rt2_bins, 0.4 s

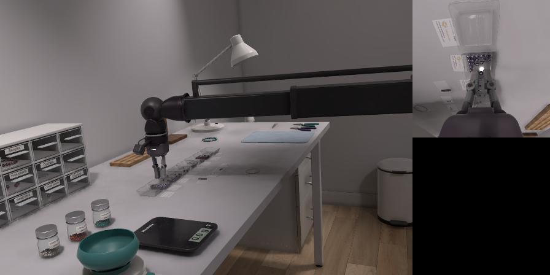R 607 863 36, 0 0 -100, 67 74 0, 7. Camera -521 1088 372, 93 -31 -20, -33 -94 -9

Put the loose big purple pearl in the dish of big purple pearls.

0 128 128 125 128 128 128 234
